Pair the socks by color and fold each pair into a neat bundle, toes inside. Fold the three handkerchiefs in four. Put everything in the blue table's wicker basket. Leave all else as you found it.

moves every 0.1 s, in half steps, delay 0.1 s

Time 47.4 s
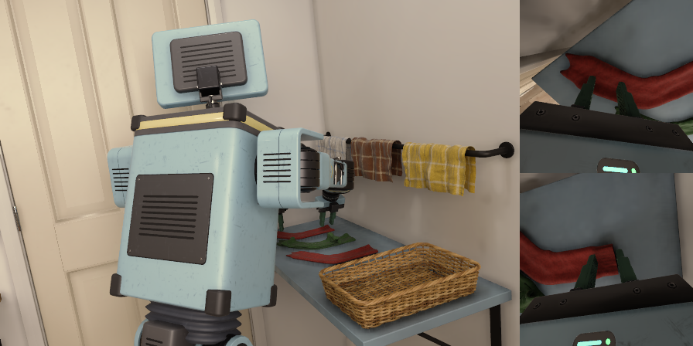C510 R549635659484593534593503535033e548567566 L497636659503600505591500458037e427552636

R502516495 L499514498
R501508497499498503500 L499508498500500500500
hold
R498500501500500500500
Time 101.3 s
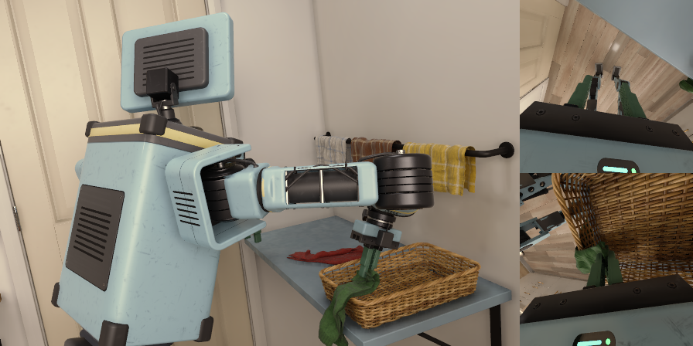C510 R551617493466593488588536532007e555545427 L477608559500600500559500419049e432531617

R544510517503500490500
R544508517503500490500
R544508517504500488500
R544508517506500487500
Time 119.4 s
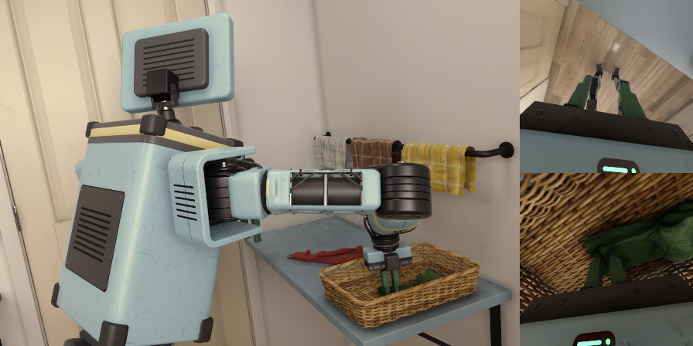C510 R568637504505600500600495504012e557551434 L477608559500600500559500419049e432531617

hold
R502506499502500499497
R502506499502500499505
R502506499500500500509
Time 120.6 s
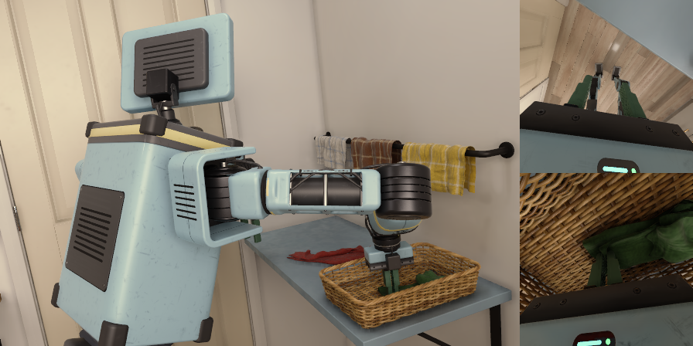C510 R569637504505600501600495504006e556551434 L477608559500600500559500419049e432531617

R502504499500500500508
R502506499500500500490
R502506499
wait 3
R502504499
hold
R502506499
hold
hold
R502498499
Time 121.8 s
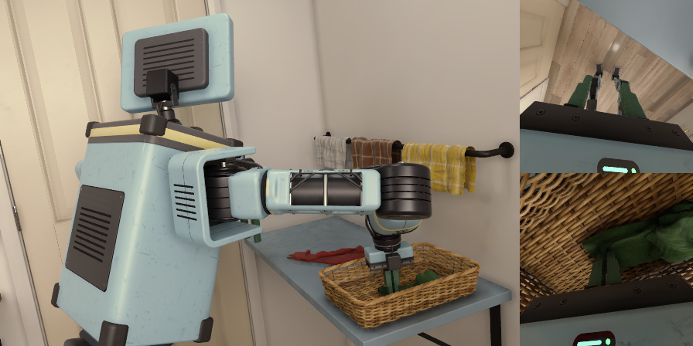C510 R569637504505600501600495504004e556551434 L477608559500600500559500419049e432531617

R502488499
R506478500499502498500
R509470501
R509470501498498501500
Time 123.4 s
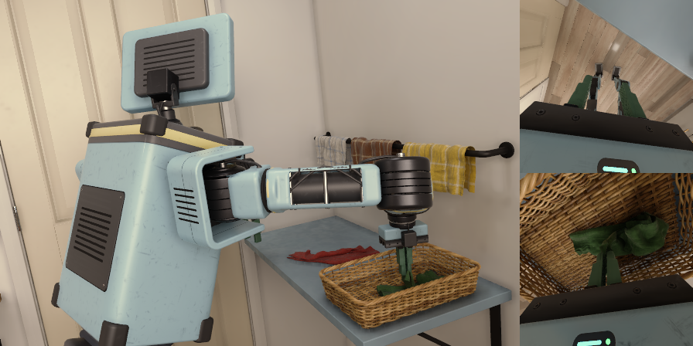C510 R578624506500600500600500510004e557548435 L477608559500600500559500419049e432531617

hold
R509496501500498500500
R520494502
R529492505500496500500
R534494507
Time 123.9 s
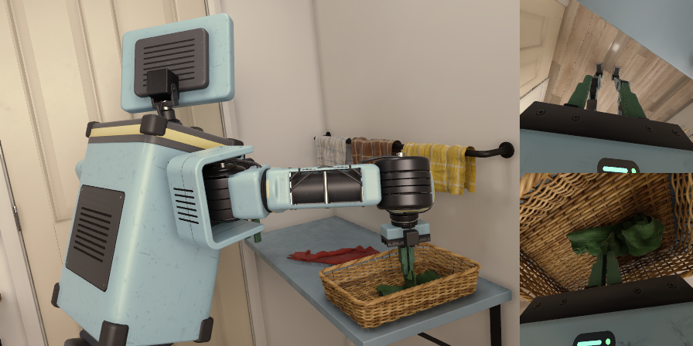C510 R581623506500600500599500511004e557547436 L477608559500600500559500419049e432531617

R537496508500496500500
R536500507500496500500e503494522
R536504507500496500500
R534508507499496498500
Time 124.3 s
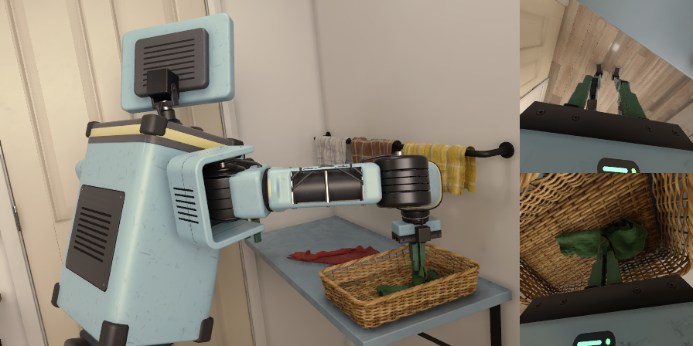C510 R589622507500600500599500514004e558547441 L477608559500600500559500419049e432531617

R529516505500496500500
R527514505500496500500
R520514504500496500500
R514510504
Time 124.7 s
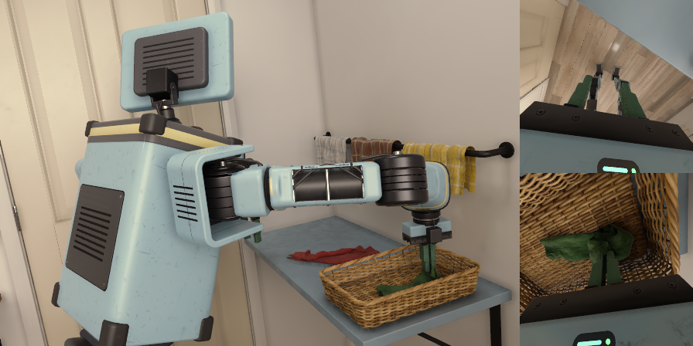C510 R595625509500600499599500517004e558549445 L477608559500600500559500419049e432531617

R507504502
R503502501
hold
hold
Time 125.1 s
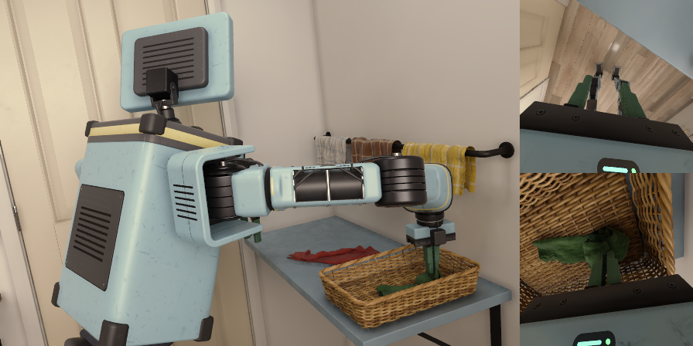C510 R596626509500600500598500517004e559549446 L477608559500600500559500419049e432531617

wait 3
R500504500
R502510499
R502512499
R503512501
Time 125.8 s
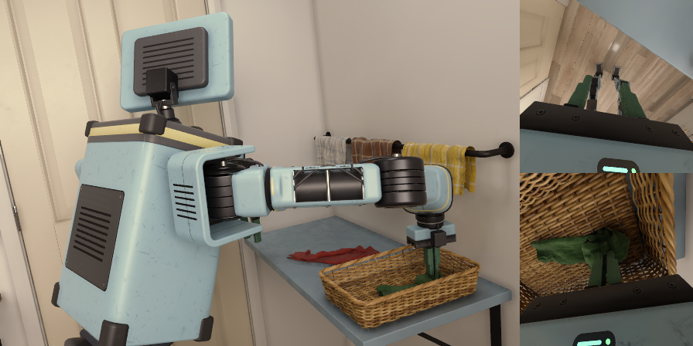C510 R597628509500600500598500517004e559550446 L477608559500600500559500419049e432531617

R503510501
R502510499
R502510499
R502512499
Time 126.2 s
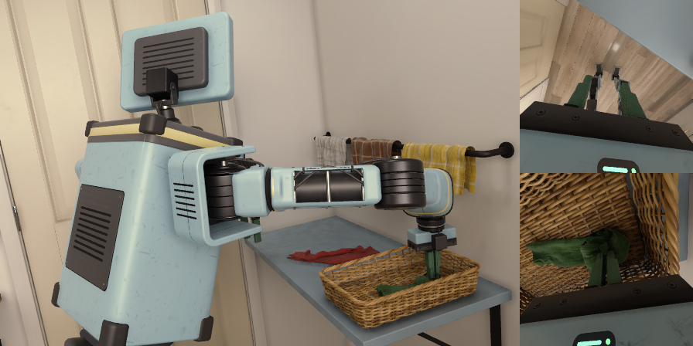C510 R597630509500600500598500517004e559551447 L477608559500600500559500419049e432531617

R503512501
hold
hold
R500500500
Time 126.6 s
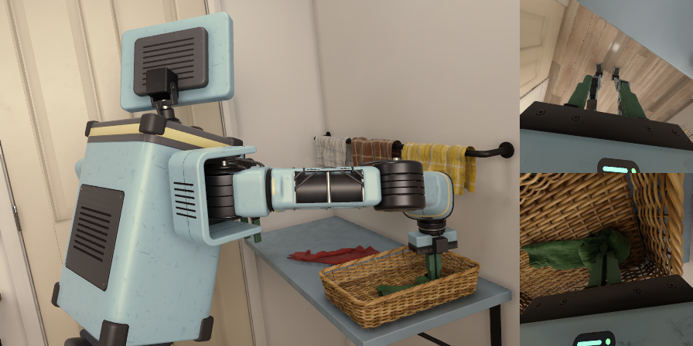C510 R597632509500600500598500517004e559552448 L477608559500600500559500419049e432531617

hold
R502500499502500499517
R510498503
R520494504502498495515
R528492507503500490500
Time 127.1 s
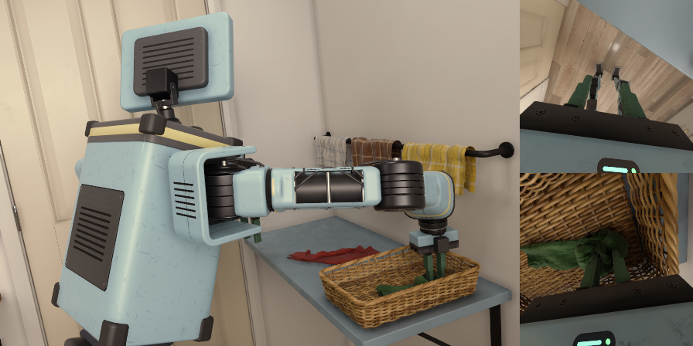C510 R600631509502600501598498518024e559552448 L477608559500600500559500419049e432531617

R532488508506500485500
R521474505506500485500
R504458501506500485504
R496458499505500490500
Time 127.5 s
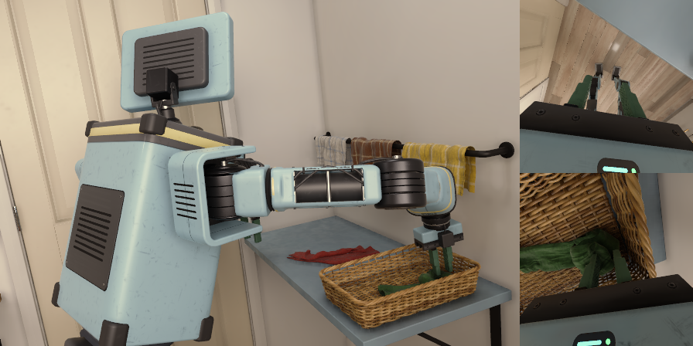C510 R604626510512599505598487517028e558549445 L477608559500600500559500419049e432531617

R491468499502502495500
R482480498499504503500
R469488496496504508500
R458494494497504510500
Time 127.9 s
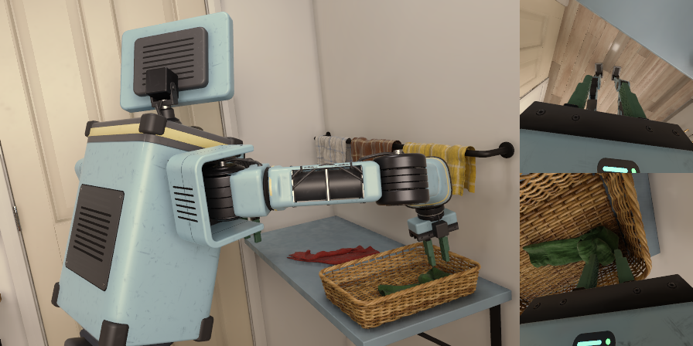C510 R600620510512599504598487515028e558547441 L477608559500600500559500419049e432531617

R451494492497504510500
R447494493496504512500
R445496494496504512500e499490490
R449498492497504510500
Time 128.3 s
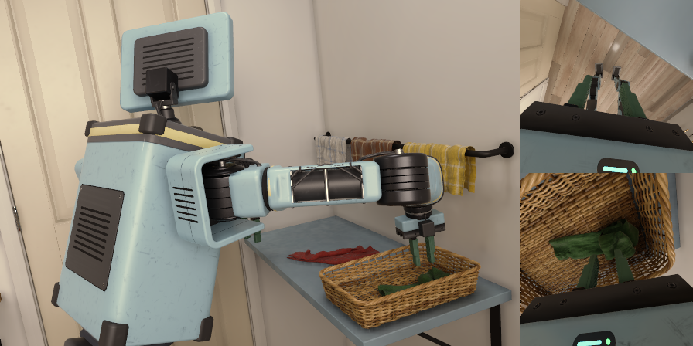C510 R588619508504600502599496513028e558546438 L477608559500600500559500419049e432531617

R452500491496504508500
R455502492498504507500
R458506494
R460512495500502500500
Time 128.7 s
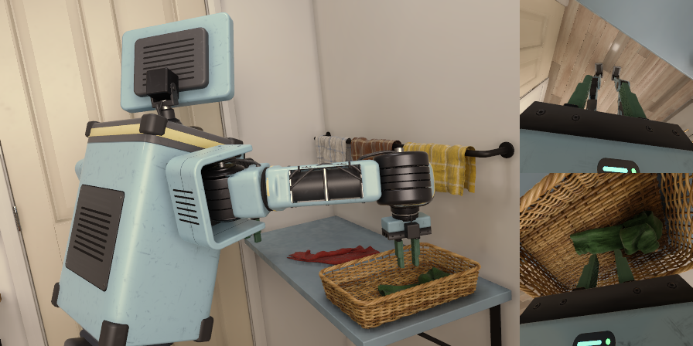C510 R578620507500600501600500510028e557546435 L477608559500600500559500419049e432531617

R460516495
R462518494500502500500
R464520493
R466522493500502500500
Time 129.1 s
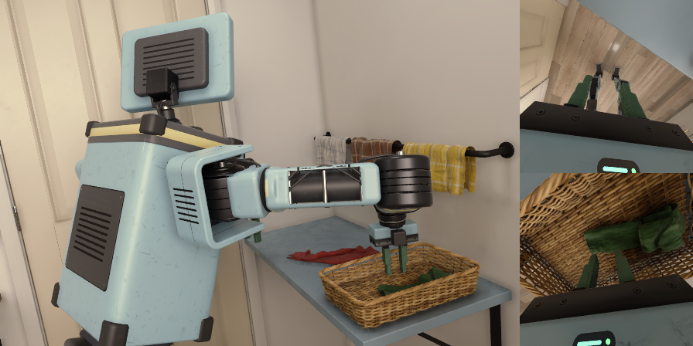C510 R570624506501600501600499509028e556547433 L477608559500600500559500419049e432531617

R468522494
R475518496
R484514497
R491508499
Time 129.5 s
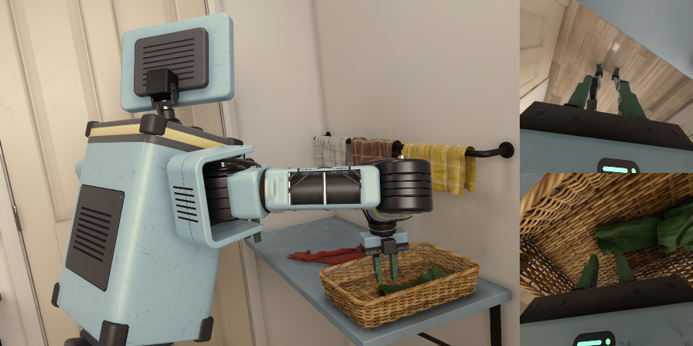C510 R564628505501600501600499508028e556549432 L477608559500600500559500419049e432531617

hold
hold
hold
R503506503500502500503
R506514506499502498500
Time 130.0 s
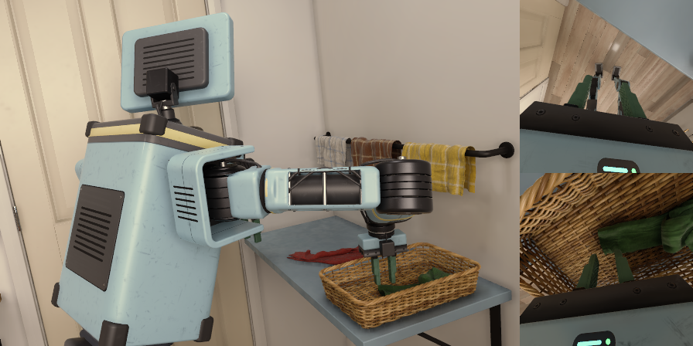C510 R564628505501600501600499507028e556549432 L477608559500600500559500419049e432531617

R510522509501500496500
R510524511500500494504
R510524511500502494500e505502520
R508522510501502496500
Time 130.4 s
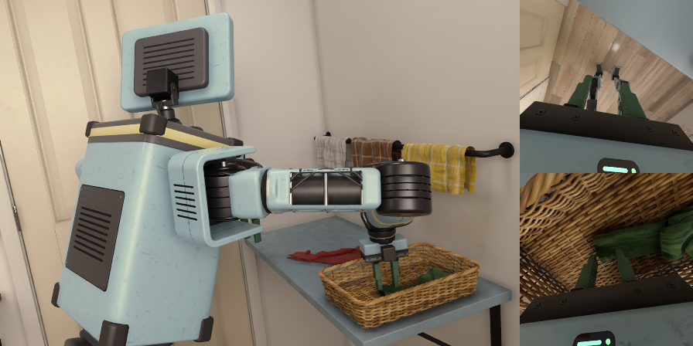C510 R566634507504600500600496507032e557550436 L477608559500600500559500419049e432531617

R507516508501500496500
R506514504
hold
R501502502
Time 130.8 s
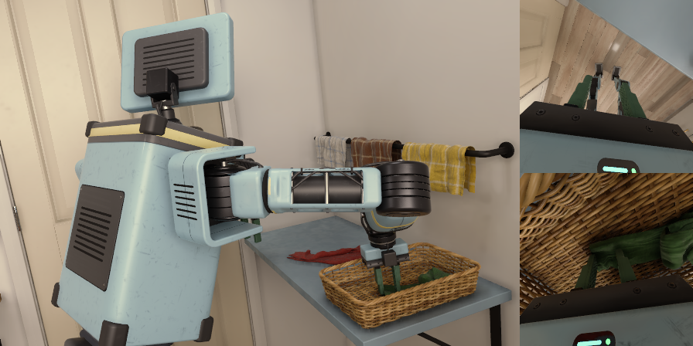C510 R568636508506600500600494507032e557551438 L477608559500600500559500419049e432531617

hold
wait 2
R500502500
R500504500
R500504500
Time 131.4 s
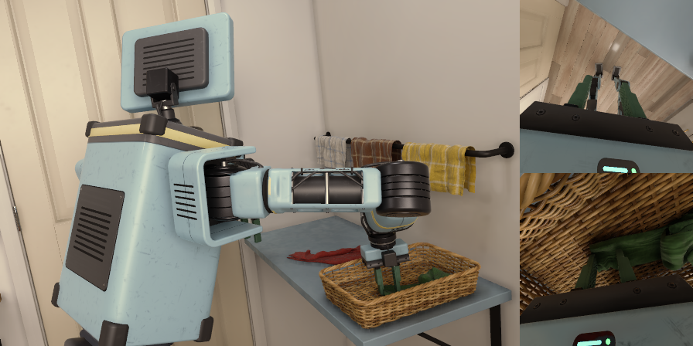C510 R568637508506600500600494507032e557551438 L477608559500600500559500419049e432531617

R500506500
R500506500
hold
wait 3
R502506499499500498494
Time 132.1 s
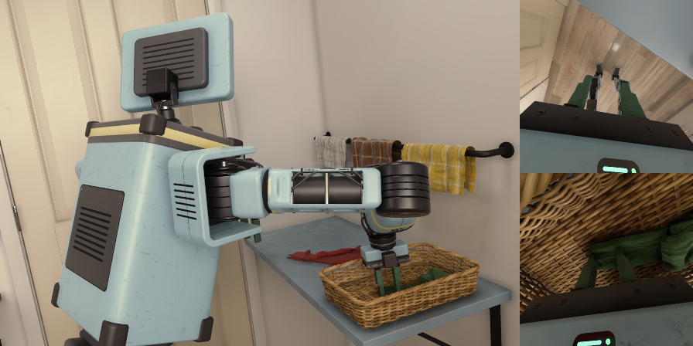C510 R568637508506600500600494507032e557551438 L477608559500600500559500419049e432531617

R503504501
R504504501500500500495
R506506500
R506504498500502500495
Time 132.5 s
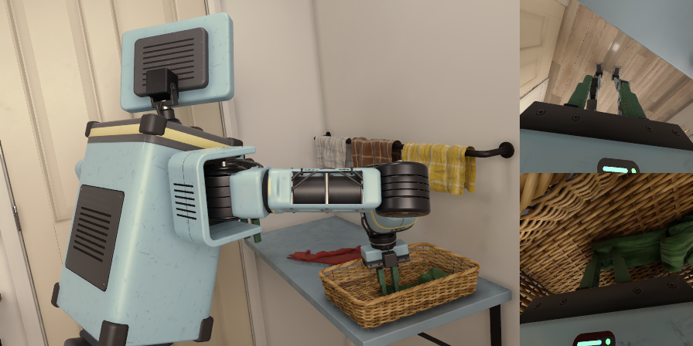C510 R568637509506600501600494507022e557552438 L477608559500600500559500419049e432531617

R506504498
R506504498499500498495
R506504498
R506504498500500500497
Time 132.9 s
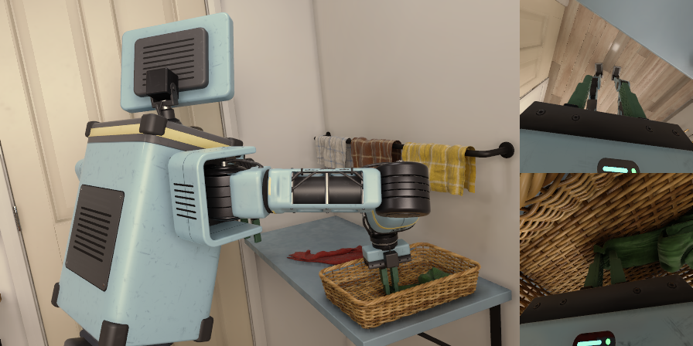C510 R569637509507600500600493507012e557552438 L477608559500600500559500419049e432531617

R506506500
R504504501500500500497
R504504499
R506506498
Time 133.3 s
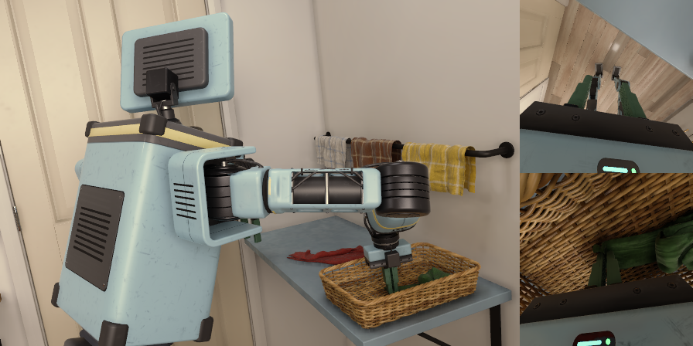C510 R570637509506600501600494507004e557552438 L477608559500600500559500419049e432531617

R506506498
R504504499
hold
hold
R502506499
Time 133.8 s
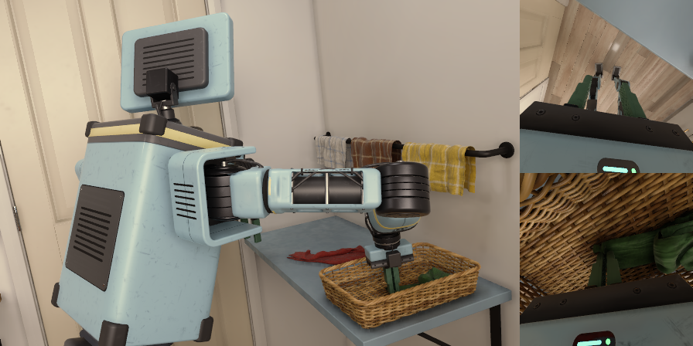C510 R571637509506600501600494507004e557552439 L477608559500600500559500419049e432531617

hold
R501506497
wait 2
R503496497
R506486498
R509472501
R511464500
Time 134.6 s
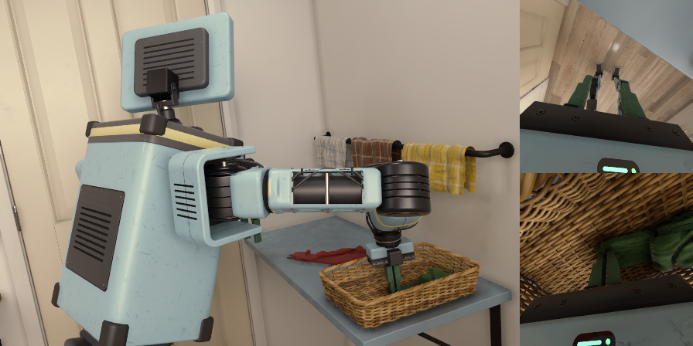C510 R572634509506600501600494507004e557551438 L477608559500600500559500419049e432531617

R513464500
R517468500499498503500
R524468502499498504500
R528470501500498506500
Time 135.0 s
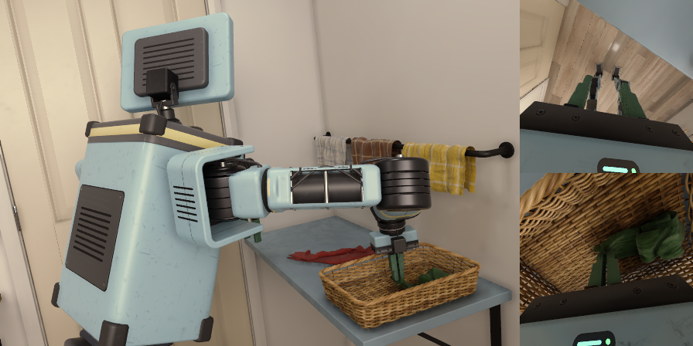C510 R576626509505600500600495508004e557548437 L477608559500600500559500419049e432531617

R530476500498496507500
R532480501498496507500
R535488503
R539496503500498500500
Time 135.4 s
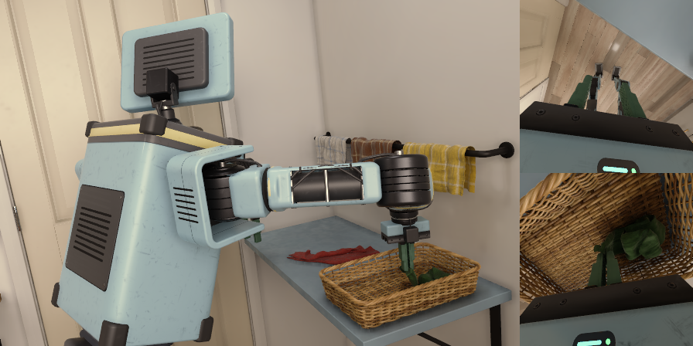C510 R583622509500600500600500510004e558547439 L477608559500600500559500419049e432531617

R541500503500498500500
R539500503500498500500
R537502504
R537506502500498500500
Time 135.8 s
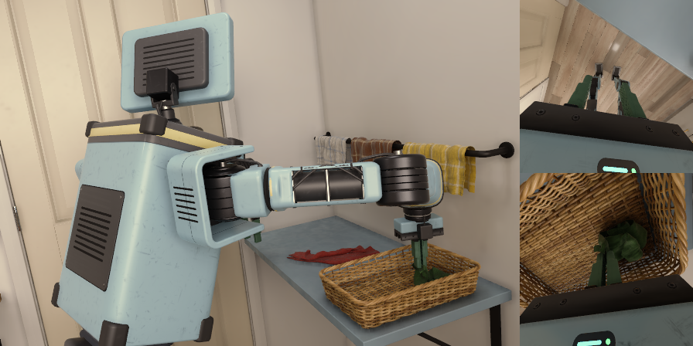C510 R591622510500600500599500511004e558548443 L477608559500600500559500419049e432531617

R530514502
R526520502500498500500
R520518502
R513514502501498497500
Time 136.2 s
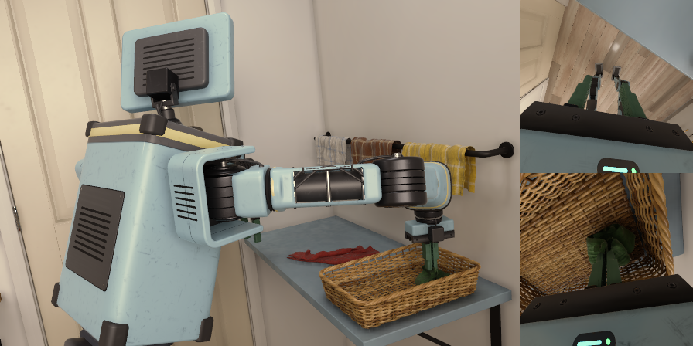C510 R597625510500600499599501513004e559550447 L477608559500600500559500419049e432531617

R506508500
R504504499500500500500
R502500499
hold
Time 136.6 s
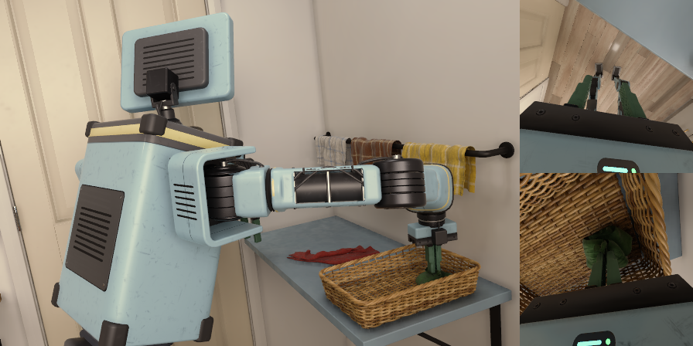C510 R598627510500600500599500513004e559551447 L477608559500600500559500419049e432531617

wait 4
R500502500
R501508502
R503512501
R503512501500498500500
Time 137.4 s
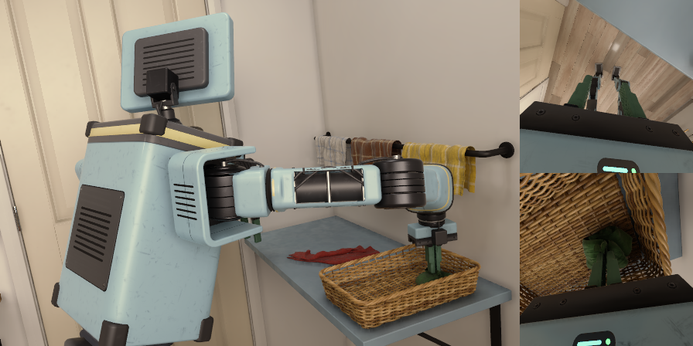C510 R598628510500600500599500513004e559551448 L477608559500600500559500419049e432531617

R503510501
R503510501
hold
hold
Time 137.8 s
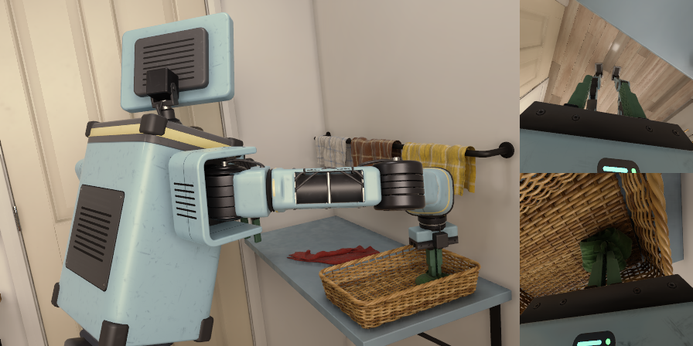C510 R599630510500600500599500514004e559552449 L477608559500600500559500419049e432531617

R503500501502500499517
R513498502501500497500
R525496504502500495519e501492510
R537494508506500487500
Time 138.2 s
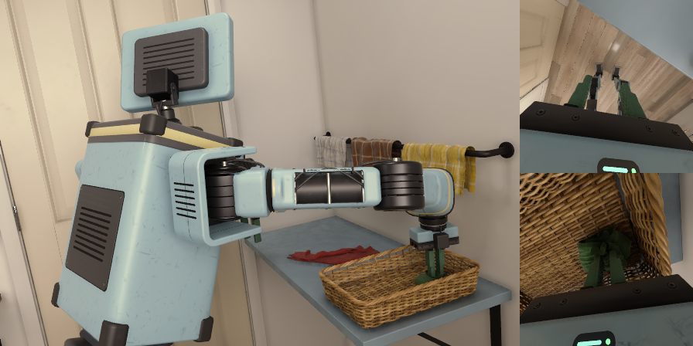C510 R601629511501600500599499514024e559551450 L477608559500600500559500419049e432531617

R541490507507500478500
R527470505509500476500
R508448504508500480504
R495444504506502485500
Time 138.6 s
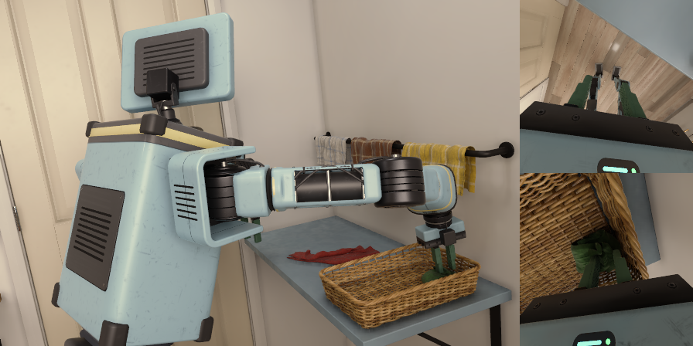C510 R607625512516599506598483514028e559548445 L477608559500600500559500419049e432531617

R487450506503504490500
R479458512501504497500
R469462519501506504503
R458466525500508506500
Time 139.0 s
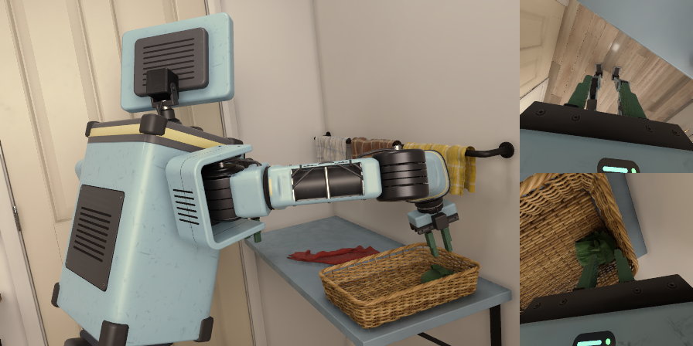C510 R604614514521597508597478511031e558544442 L477608559500600500559500419049e432531617

R453468529498506505500
R450474534499506504500
R450482534499506504503
R454490533498508507500e502490525
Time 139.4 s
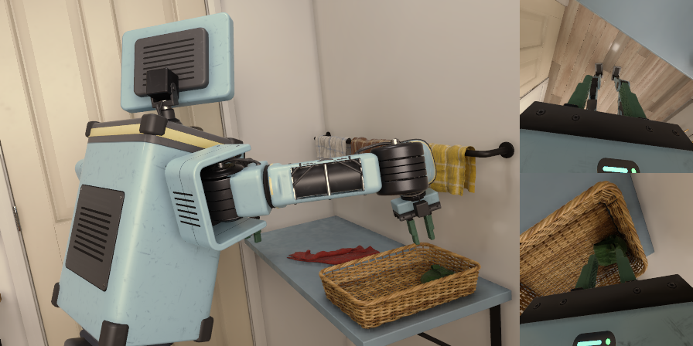C510 R593608521518598507598481505034e559542446 L477608559500600500559500419049e432531617

R457496534498508507500e502490531
R459500533498508507500e501492534
R459498535498510507500e500498532
R459502535499510509500e500498538
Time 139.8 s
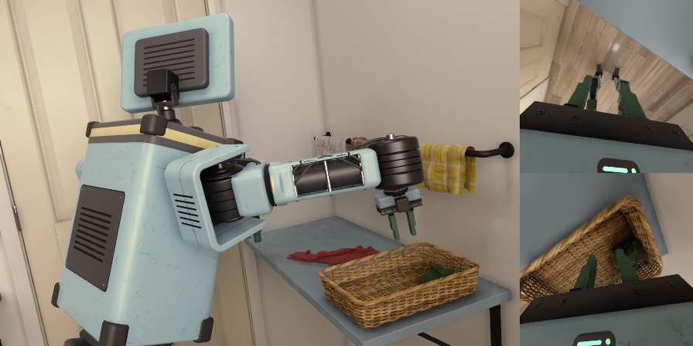C510 R584606529514599505599486499034e559540453 L477608559500600500559500419049e432531617

R459502535497508510503e500502536
R461498539498510507500e499500539
R459502540498510507500
R462498543498510507500
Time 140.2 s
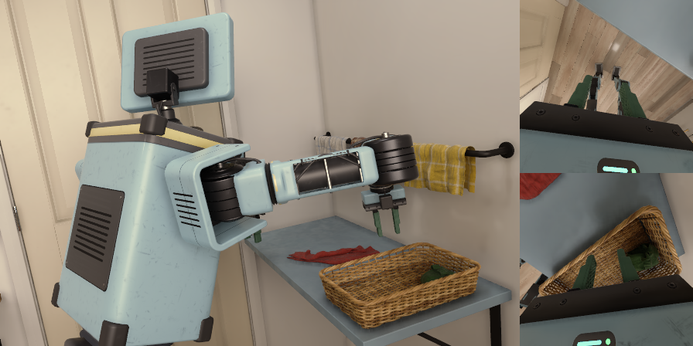C510 R575607537508600502599492492037e559540461 L477608559500600500559500419049e432531617

R462500543498508507500
R463500540498508507500
R468500536498508507503
R476500528499506504500
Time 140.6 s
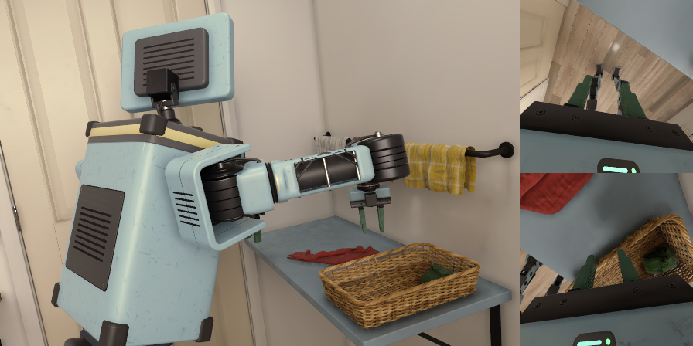C510 R567607546502600501599498486037e557541471 L477608559500600500559500419049e432531617

R484500520499504504500
R491500511
hold
hold
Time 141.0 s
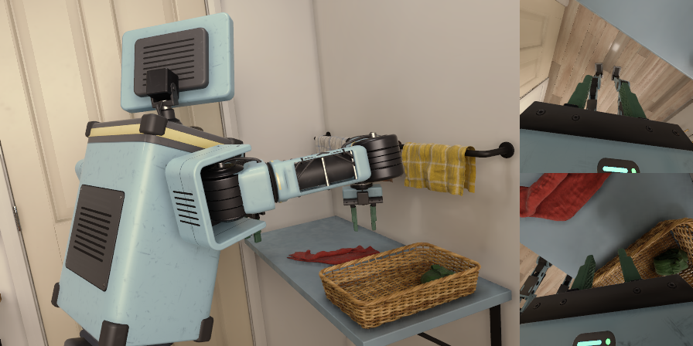C510 R563607550500600500599500483040e557541474 L477608559500600500559500419049e432531617

hold
hold
R488500515500504500500
R475502532500506500500
R463506547500508500500
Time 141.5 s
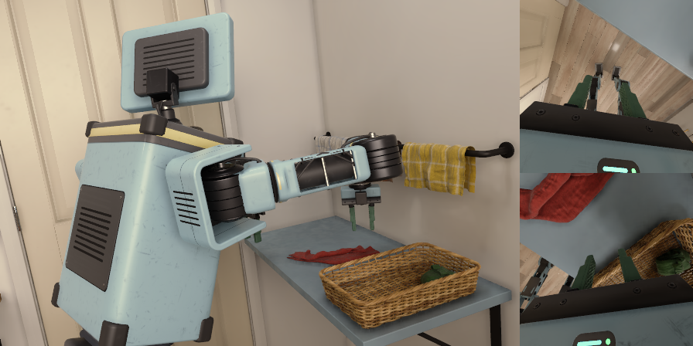C510 R561607553500600500598500481040e556542477 L477608559500600500559500419049e432531617

R456510556499512498500
R450512558499514498500
R450514558500514500500e475502557
R451518555502512499500
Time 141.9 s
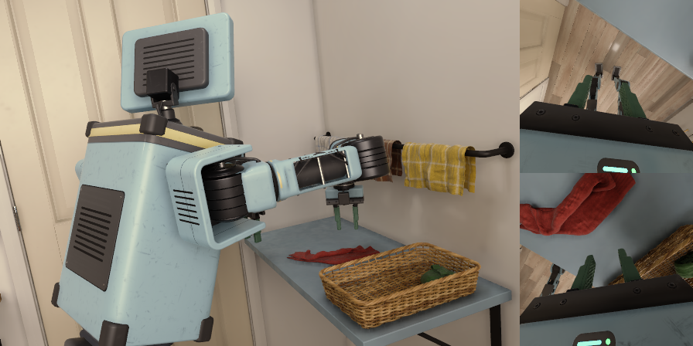C510 R550609565500600500596500471040e551543489 L477608559500600500559500419049e432531617

R451520553502512499497
R450522551500512500500
R452522551500514500500
R451524549500514500500
